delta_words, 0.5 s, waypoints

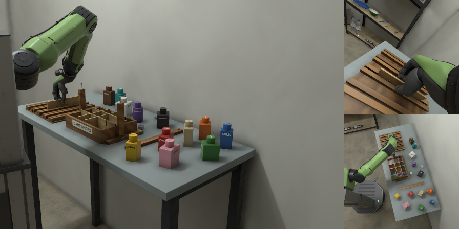R -508 504 1668, 0 100 -1, -72 0 70, 21, tips 15 29 124, 24 65 125, 6 65 125, -10 40 66. Base. Camera 557, 1 32 95, 100 -4 0

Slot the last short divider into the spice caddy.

R up 1 close 12t500507500i499492500m500492500r500500499
